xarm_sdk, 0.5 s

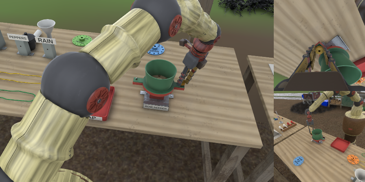R 672 -436 118, 15 14 -98, -69 72 0, 29. Camera -123 -202 829, 71 -3 -71, 1 -100 5
arm.set_servo_cartesian([672.0, -435.8, 117.9, -179.8, 11.7, -136.2])
arm.set_gripper_position(186)

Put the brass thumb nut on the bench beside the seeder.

arm.set_servo_cartesian([673.2, -437.1, 118.7, -180.3, 11.7, -79.8])
arm.set_gripper_position(0)
